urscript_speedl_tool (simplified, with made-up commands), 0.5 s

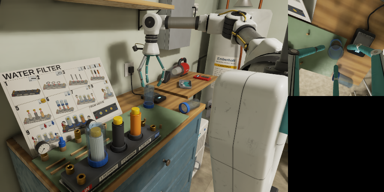R 36 293 898, 0 100 -1, 73 1 68, 76, tips 0 -44 199, 38 22 199, -39 22 200. Base. Camera 433, 1 38 93, 100 -2 0

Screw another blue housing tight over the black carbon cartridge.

speedl(in_tool([0.001, 0.001, 0.035, 0.00, 0.00, 0.00]), a=5)
rq_move(170)
set_thumb([0.000, 0.014, 0.000])
set_index([-0.010, -0.005, 0.000])
set_middle([0.010, -0.006, 0.000])
set_base([0.000, 0.000, 0.000])
